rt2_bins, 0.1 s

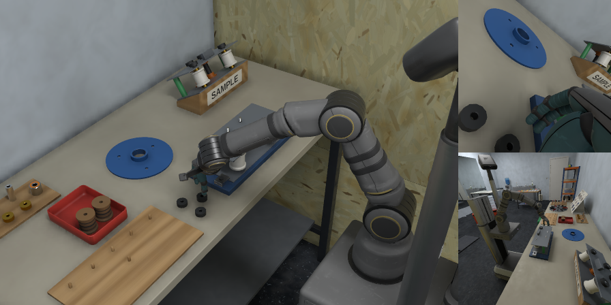R 538 77 49, -1 0 -100, 80 -61 0, 38, tips 13 14 104, 20 64 105, 5 64 106. Base. Camera -183 929 1012, 47 -64 -61, -81 -58 -2

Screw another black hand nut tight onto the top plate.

0 128 128 128 127 128 128 135 128 128 128 128 128 128 128 128 128 128 128 128
